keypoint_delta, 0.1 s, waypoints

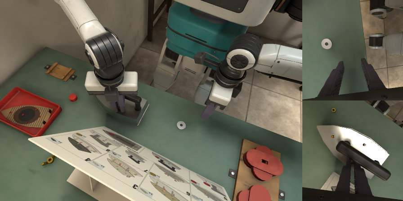R -85 524 287, 0 100 4, 100 0 2, 9. L 210 527 289, 0 100 0, 41 0 91, 46. Base. Camera 580, 3 86 52, 100 -4 0

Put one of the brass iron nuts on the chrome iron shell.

R491501503521500511492500484 L501500500496501499496499499 B500500500
